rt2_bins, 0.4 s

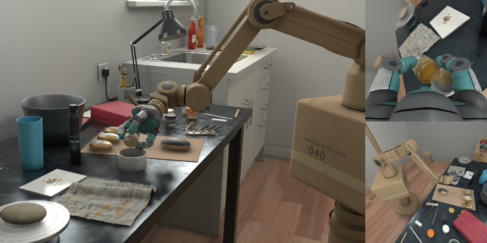R 737 -240 103, 77 48 -41, -11 -54 -83, 41, tips 0 -30 119, 27 16 118, -28 16 119. Camera 1178 903 504, -45 -85 -28, -89 46 3

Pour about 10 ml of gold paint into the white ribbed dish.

0 128 128 128 128 128 127 204 128 128 128 128 128 128 128 128 128
